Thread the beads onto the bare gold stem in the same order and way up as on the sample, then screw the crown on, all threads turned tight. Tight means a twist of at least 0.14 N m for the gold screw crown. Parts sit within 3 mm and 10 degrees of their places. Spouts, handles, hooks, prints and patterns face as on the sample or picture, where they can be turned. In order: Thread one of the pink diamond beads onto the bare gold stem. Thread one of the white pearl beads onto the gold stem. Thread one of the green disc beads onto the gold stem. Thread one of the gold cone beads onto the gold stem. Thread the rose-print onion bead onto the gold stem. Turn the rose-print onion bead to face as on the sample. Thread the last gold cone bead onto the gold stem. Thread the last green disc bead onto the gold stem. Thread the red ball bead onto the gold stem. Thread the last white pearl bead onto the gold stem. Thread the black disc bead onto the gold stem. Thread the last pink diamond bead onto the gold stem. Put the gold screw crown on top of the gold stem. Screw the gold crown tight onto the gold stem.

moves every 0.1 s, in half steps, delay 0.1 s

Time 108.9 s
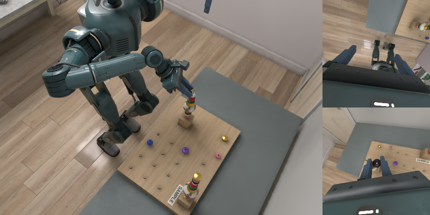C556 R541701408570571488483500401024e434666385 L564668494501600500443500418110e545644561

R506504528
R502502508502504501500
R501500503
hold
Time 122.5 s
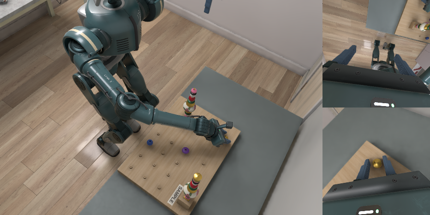C556 R593768396568571519526500403037e483714395 L565668494501600500443500418110e545644561

hold
hold
R498498499499500502463
hold
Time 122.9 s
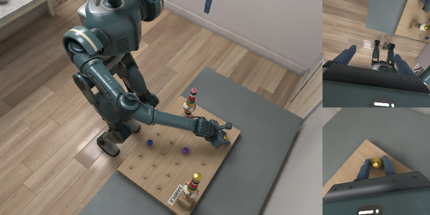C556 R593769396568571519526500403035e483715395 L565668494501600500443500418110e545644561

R500500500
hold
hold
hold
R500478500
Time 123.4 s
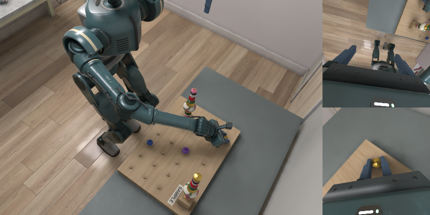C556 R593769396568571518526500403025e483714395 L564668494501600500443500418110e545644561

R498450499
R489426491500506500500
R478414486500512500500
R469404482501518498500
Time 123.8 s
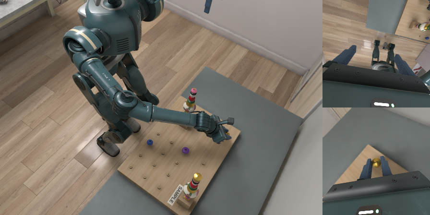C556 R591757394569571516523500403025e481708393 L565668494501600500443500418110e545644561

R464402479500520500500e454416475
R462400478500522500500e456416483
R462402478502522501500e456422490
R460402477502522501500
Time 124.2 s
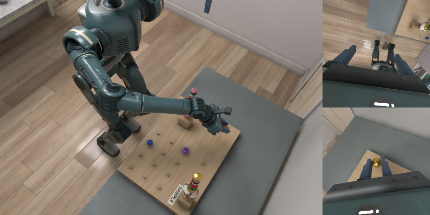C556 R583736390571570505507500400025e471691387 L565668494501600500443500418110e545644561

R460402477500522500500
R459404483500524500500
R453406491502526501500
R445414507501530503500
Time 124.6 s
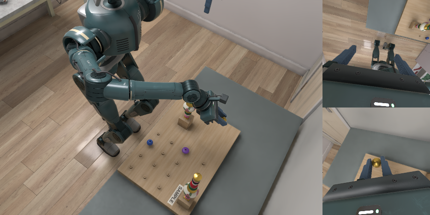C556 R574714385571570492489500401025e461676387 L565668494501600500443500418110e545644561

R438426529499534502500
R432446549500536500500
R430464567502536501500e463434535
R432478575501536503500e473436542
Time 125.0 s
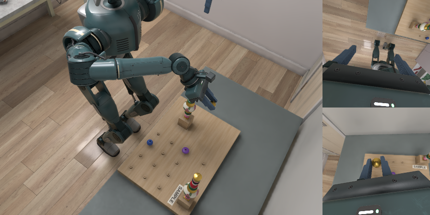C556 R560700393566570475464500407025e451661390 L565668494501600500443500418110e545644561

R433488581501534503500e485442545
R436494583502536501500
R444500578502536501500
R471516560501530503500
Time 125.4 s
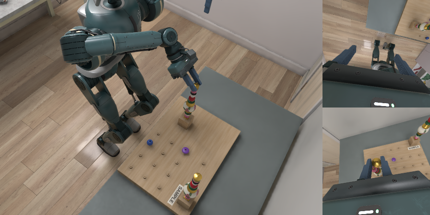C556 R545697410557570458440501420025e447648400 L564668494501600500443500418110e545644561

R495528537501522503500
R504522519502514501500
hold
R501500503500500500500
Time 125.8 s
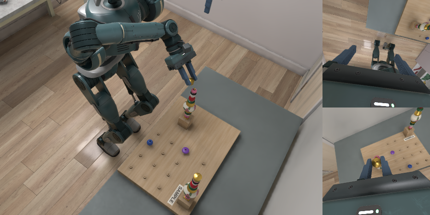C556 R543701417550571450429500430025e453644408 L565668494501600500443500418110e545644561

R502500501
hold
hold
hold
R511502490500502500500
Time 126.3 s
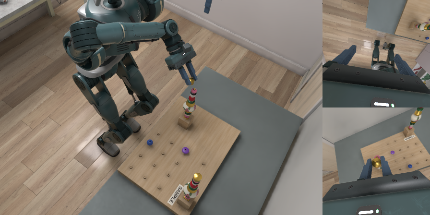C556 R543701417550571450429500429025e453644408 L565668494501600500443500418110e545644561

R520504480
R521508478500502500500
R516510482
R509512489500502500500
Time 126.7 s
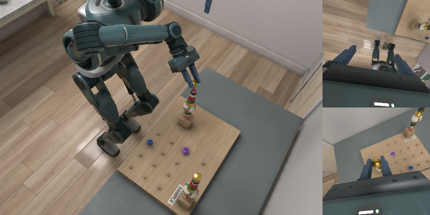C556 R547701414549571449428500430025e455645408 L565668494501600500443500418110e545644561

R504510498
R502510501
R499512502500500500510
R500508500500500500509
